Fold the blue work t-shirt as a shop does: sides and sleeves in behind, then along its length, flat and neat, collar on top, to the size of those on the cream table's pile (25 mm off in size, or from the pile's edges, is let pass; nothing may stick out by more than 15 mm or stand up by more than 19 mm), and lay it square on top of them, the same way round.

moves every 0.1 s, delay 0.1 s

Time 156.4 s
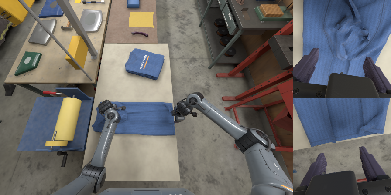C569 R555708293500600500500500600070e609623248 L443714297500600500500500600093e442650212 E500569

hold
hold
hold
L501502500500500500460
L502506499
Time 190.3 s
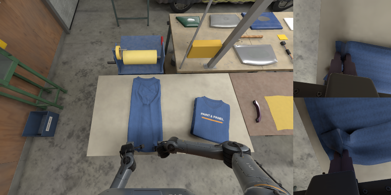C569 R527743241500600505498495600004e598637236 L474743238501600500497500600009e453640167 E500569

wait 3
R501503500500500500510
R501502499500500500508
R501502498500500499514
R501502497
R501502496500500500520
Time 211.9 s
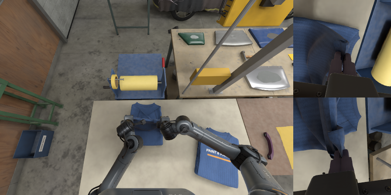C569 R528697285499592539498461592004e606634233 L476697287499592539499461592007e451648189 E500569

R500518518494500500500 L500518518495500500500e506502521
R500519518495500500500 L500518517495500499500e511500519
R501519517495500500500 L501519517495500499500
R501519516495500500500 L501520516495500500500
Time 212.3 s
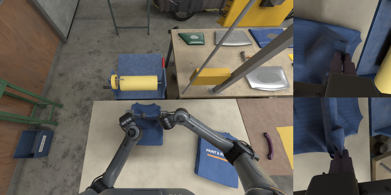C569 R529705294499595532498468595004e601635237 L476705295500595531498469595007e453649198 E500569

R500519515495500500500 L501519516495500500500
R501520515495500500500 L501519516495500500500e505499521
R501520515495500500500 L501520515495500500500e500499520
R500520514495500500500 L500520513495500500500e500499519
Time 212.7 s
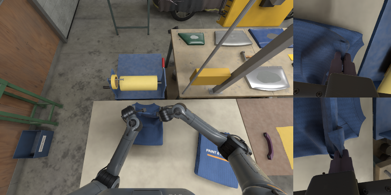C569 R529714301500597524498476597004e596635243 L476714303500597523498477597007e458649208 E500569

R501518512496500500500 L501518511496500499500e500499517
R501516510496500500500 L501516510497500499500e499499515
R501513508497500500500 L500513508497500500500e500499513
R500510506498500500500 L500510507498500500500e500499511
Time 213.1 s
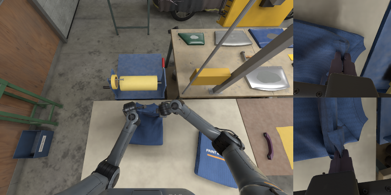C569 R530722306500599517498483599004e589635248 L477722308500599517498483599007e458648216 E500569

R500508504498500500500 L501508504498500499500e500499508
R500506503 L500505502e499499505
L500502501
hold
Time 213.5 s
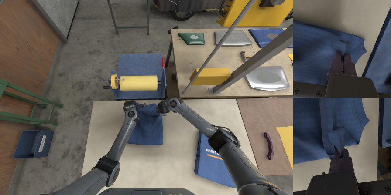C569 R530726308500599514498486599004e586635250 L477726310500599514498486599007e457648220 E500569

hold
hold
hold
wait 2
R500502502499500500500 L500502502
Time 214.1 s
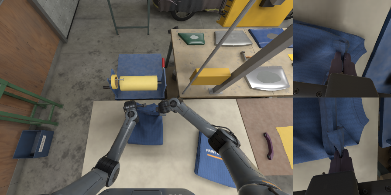C569 R530726308500599514498486599004e586635250 L477726310500599514498486599007e457648219 E500569

R500504504 L500504504499500500500e498499507
R499506507498500500500 L500506508498500500500e496499512
R499509509497500500500 L500508510498501501500
R500510511498500500500 L500510510498501501500
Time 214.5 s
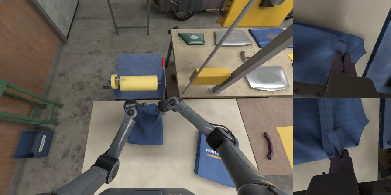C569 R530728310500599512498488599004e584634251 L477728312500599512498488599007e457647222 E500569

R501510509498500500500 L500510509498500500500e498496516
R501511508497500500500 L500511508498500499500e497496516
R499511509 L499511508497500500500e499495517
R500511509498500500500 L500511508e499495518
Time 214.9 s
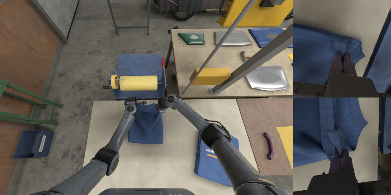C569 R530733315500600508498492600004e578633256 L477733316500600508499492600007e456645230 E500569

R501511507498500500500 L500511507498500500500e500494516
R499509505498500500500 L499509505
R500506504 L500506503499500499500
R500503502
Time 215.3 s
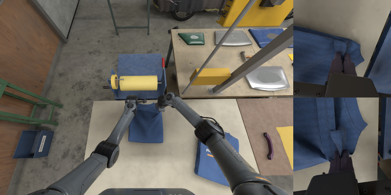C569 R530737318500600505498495600004e571631259 L477737319499600506499494600007e457643237 E500569

hold
hold
hold
hold
R500498498 L500498499
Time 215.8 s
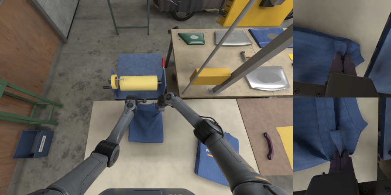C569 R530738318500600505498495600004e570631260 L477738319500600505499495600007e457642238 E500569

R500495496501500500500 L500495497501500500500
R500492495502500500500 L500492495502500501500
R501490493502500500500 L500490493502500501500
R500486492502500500500 L500487492503500500500
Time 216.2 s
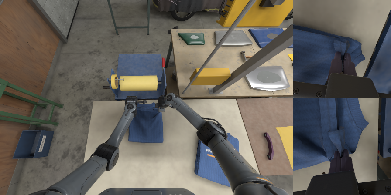C569 R530735316500600507498493600004e573632258 L477735317499600507499493600007e456644235 E500569

R500484490503500500500 L500484490503499500500
R500482488504500500500 L500482487503499500500
R500479486504500500500 L500479487504500500500
R500477485505500500500 L499477486505500500500
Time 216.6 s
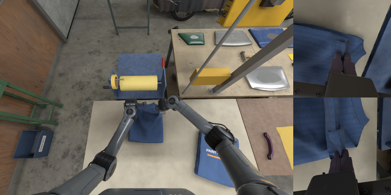C569 R530727311500599513498487599004e582634253 L477727313499599512498488599007e454647225 E500569

R499477485505500500500 L500476485505500500500
R499476484505499500500 L500476484505500500500
R499476485505499500500 L499476485506500501500
R499476484505500500500 L499477485506500501500
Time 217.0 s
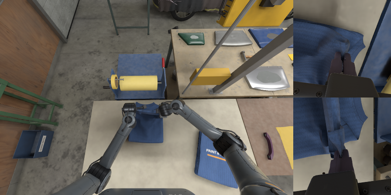C569 R529716304500598521497479598004e592635246 L477716306499598521498479598007e447650213 E500569

R499477484505500500500 L499477484505500500500
R499478483505500500500 L499477484505500500500e472499487
R499478482506500500500 L499478483505500500500e468498491
R499478482506500500500 L498478482505500500500
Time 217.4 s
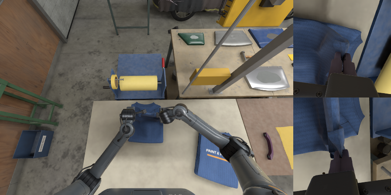C569 R529706297500596529498471596004e598635240 L476706298499596529498471596007e436650206 E500569

R499478481505500500500 L500478482506500500500
R499479481505500500500 L499479481506500500500
R498480480506500500500 L499480481505500500500
R499482478506500500500 L500481480505500500500
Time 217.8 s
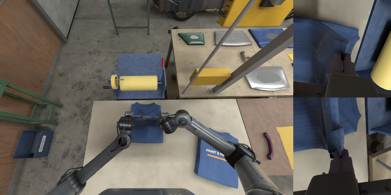C569 R529696288499593537498463593004e602636234 L476696290499593537498463593007e420648205 E500569

R499483479505500500500 L501483479505500500500
R499486480504500500500 L500486480505500500500
R499488481504500500500 L500488481504500501500e465468562
R500489481504500500500 L502488482503500500500e474461568
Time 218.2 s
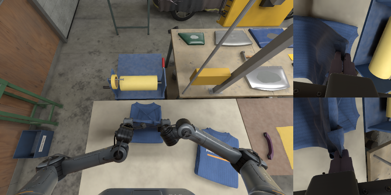C569 R528689279499590544498456590004e607635229 L476689280500590545498455590007e402640222 E500569

R500490482504500500500 L500489483503500500500e487460566
R501491481503500500500 L500491481503500500500e499459562
R500492481503500500500e504495504 L500492480e510459559
R499493482503500500500 L500492481502500501500e520462554
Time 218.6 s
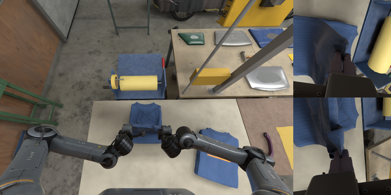C569 R528685270499587549498451587004e611631231 L475685272499587549498451587007e395621251 E500569

R499494483503500500500 L500493483502500501500
R500495485502500500500 L501494487502500500500
R500497489501500500500 L502496489501501500500e525484524
R500498492501500500500 L502498493501501500500e524489518
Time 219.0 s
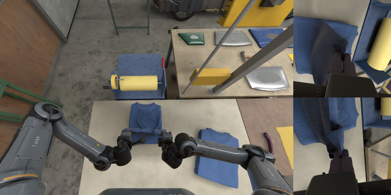C569 R528682263499585552498448585004e612630233 L475682265499585552498448585007e405607271 E500569

R500499496 L501499497
L500499499
hold
hold
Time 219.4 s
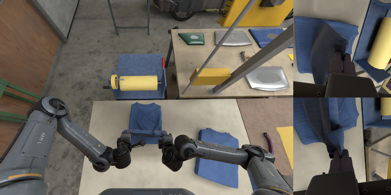C569 R528682261499585553498447585004e612630233 L475682264499585552498448585007e411603276 E500569

hold
hold
hold
L501500500
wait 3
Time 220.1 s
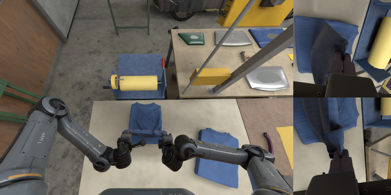C569 R528682262499585553498447585004e612630233 L476682264499585552499448585007e411604276 E500569

R500501502 L500501501
R500503505 L500503503
R500505507499500500500 L500506506499500500500
R500507509498500500500 L500507508498500500500
R500509511498500500500 L500509510498500500500
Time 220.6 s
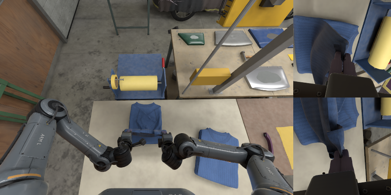C569 R528683263499585552498448585004e611630235 L476683265499586552499448586007e408607273 E500569

R500510513498500500500 L500510513498500500500
R500510514497500500500 L500511515498500500500
R500511514497500500500 L501512514498500500500
R501511514498500500500 L502511514498500499500
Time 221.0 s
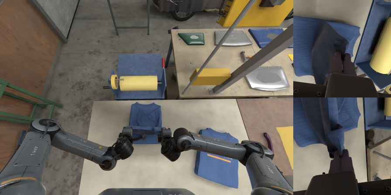C569 R528688269499587549498451587004e611629237 L476687270499588548499452588007e398620255 E500569

R501511514498500500500 L500511515498500499500
R501511513497500500500 L498512514498500500500
R500513514497500500500 L499513515498501500500
R500515518497500500500 L500515518498501500500
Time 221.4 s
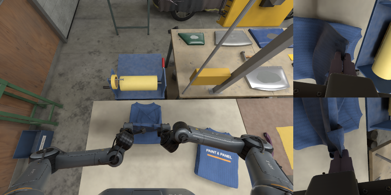C569 R528693275499589545498455589004e610626243 L475693276498590544498456590007e397635227 E500569

R501516519496500500500 L500518519497500500500
R500516519495500500500 L500518519496499499500
R501517519495500500500 L500517518495500499500
R501518518495500500500 L501517517495500500500
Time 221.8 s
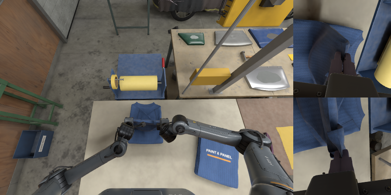C569 R528700283500592539498461592004e607624249 L475700284498592539498461592007e409645206 E500569

R501517518495500500500 L502517517495500500500
R500517517494500500500 L501517517495500499500
R500518516494500500500 L501518516495500499500
R501518516495500500500e489499510 L501518516495500500500
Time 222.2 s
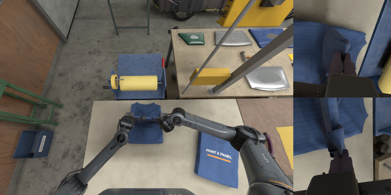C569 R529708291500595531498469595004e604624252 L475708292499595531498469595007e424649202 E500569

R501518517495500500500 L501518516495500500500
R501518517494500500500 L501518516494500500500
R500519515494500500500 L500518515494500500500
R501519516494500500500 L500518516495500500500
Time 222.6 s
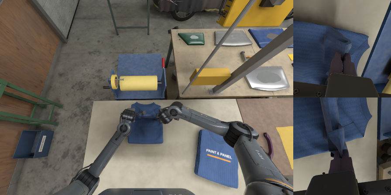C569 R529717298500597523498477597004e598625257 L476717299499597523498477597007e436650207 E500569

R501519515494500500500 L500519515494500500500
R501519514494500500500 L500519514494500499500
R501519513495500500500 L501518513495500499500
R501518512495500500500 L501518512495500500500
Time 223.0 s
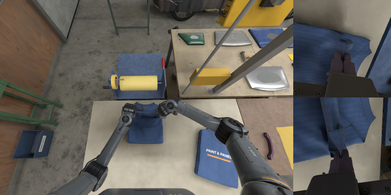C569 R529725305500599514498486599004e590626260 L476726306499599514498486599007e445650216 E500569

R501517511496500500500 L500516510496500500500
R500515510497500500500 L500515508497500500500
R500514506497500500500 L500514506497500500500
R500511506497500500500 L500511506498500500500
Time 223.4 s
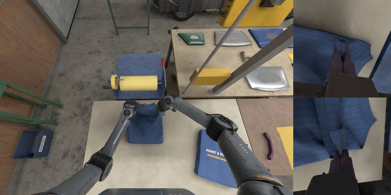C569 R530733310500600508498492600004e580626263 L476733310500600507498493600007e450648225 E500569

R500509505498500500500 L500508505498500500500
R500507503499500500500 L500507503
R501504502 L501505501
L500502500
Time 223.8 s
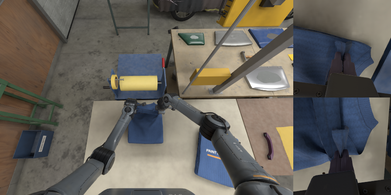C569 R530737312500600504498496600004e574626264 L476737312499600504498496600007e452646231 E500569

hold
R500501499499500500500
hold
R500500500
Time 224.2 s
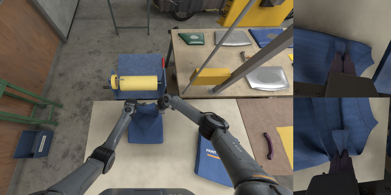C569 R530738312500600504498496600004e573626265 L476738312500600504498496600007e452646231 E500569

hold
hold
L500501501
hold
hold
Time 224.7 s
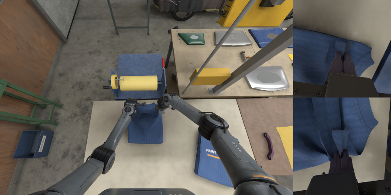C569 R530738313500600504498496600004e573626265 L476738313499600504498496600007e452646231 E500569

hold
hold
R499501500500500500516 L500501501499499500513
R499501501500500500531 L501501502499499499528
R499501504 L501501504
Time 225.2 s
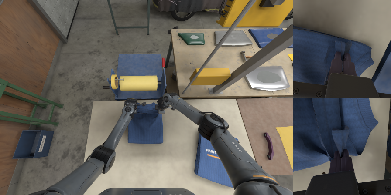C569 R530738313500600504498496600004e573626265 L476738313499600504498496600007e452645232 E500569

R500500506500500500540 L501501505500500500538
R500499506500500500531 L500499506
R500499505 L500498506
R499497502 L500497502
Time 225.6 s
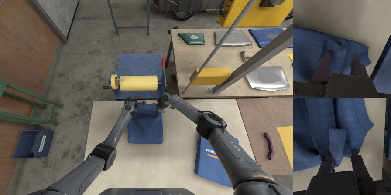C569 R530738315500600504498496600043e571626266 L476738315500600504497496600045e453644235 E500569

R500494500 L500494500e495501499
R501490500 L500490499
R500487500 L500487499
R500486498 L500486498
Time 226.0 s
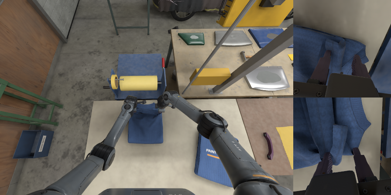C569 R530735315500600504498496600045e572625266 L476735316500600504498496600045e451645234 E500569

R501486497 L500486498
R499486496 L500486497
R500487497 L500487496
R500489497 L500490496
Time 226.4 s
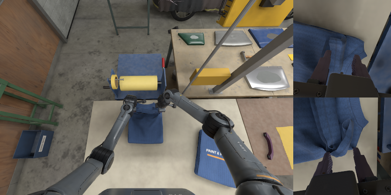C569 R530729314500600504498496600045e578624266 L476729315500600504497496600045e450646230 E500569

R500492497 L500493497
L500496499
hold
hold
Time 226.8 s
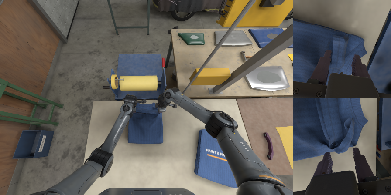C569 R529725313500600504498496600045e580624266 L476726313500600503497497600045e449647228 E500569

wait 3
R499501499501500500530 L500501498501500500530
R497502498502500500500 L500503497502500500500
R495505495504499500500 L499505494504501500500
R493507495506499500500 L499506493506501500500
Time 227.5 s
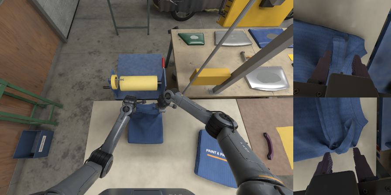C569 R529726313500600505498495600045e581624265 L476726313500600505497495600045e449647227 E500569

R494508494506500500500 L499508492507500500500
R494508494507500500500 L500509492507500500500
R495508495507500500500 L499509494507500500500
R497509494507500500500 L500509494507500500500
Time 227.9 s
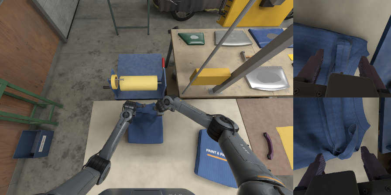C569 R526729310500599515498485599075e583626262 L476729310500599515498485599075e446649220 E500569

R499510496508500501500 L500509495508500500500
R501510496508500501500 L500509496508500500500
R500509496507500500500 L500509496507500501500
R500508497507500500500 L501508497507500501500
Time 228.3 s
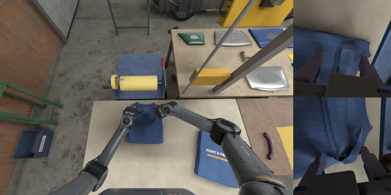C569 R525734308499597526498474597075e586628259 L476734307500597526498474597075e443650214 E500569

R500506498505500500500 L500507498505500500500
R500505498503500500500 L500505498503500500500
R499502502 L499502502502500500500
R500501504501500500500 L499501504e497500503
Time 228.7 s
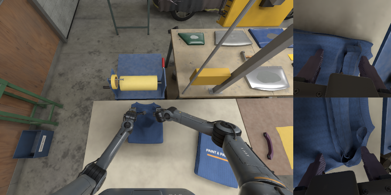C569 R525737307500594533498467594075e587629257 L476736306499594533498467594075e442650212 E500569

R500500506 L500500507
R499500508 L500500509
R500500512 L501500511
R501500513e494496507 L500500513
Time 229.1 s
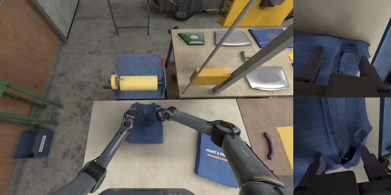C569 R525737309500594534498466594075e586629258 L476737309499594534498466594075e442650214 E500569

R500499514 L500499514
R499500514 L500499513
R500500513 L500500513
R500500513 L500501513
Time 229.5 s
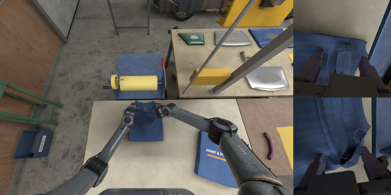C569 R525737315500594534498466594075e583628260 L476736315499594534498466594075e444649219 E500569

R499500514 L500499514
R499500514 L499499513
R500500513 L499500514
R500499513 L500500514
